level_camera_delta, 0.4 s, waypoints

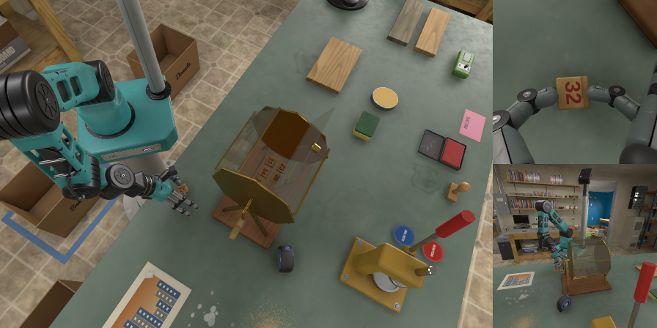R -154 847 305, 61 76 20, 43 -12 -89, 25, tips 0 -22 108, 19 75 117, 0 17 110, -19 75 117. Camera 875, 4 90 42, 100 -5 0

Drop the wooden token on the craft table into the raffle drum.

R500481500500500500485t500502499i500498500m500495497r500499500
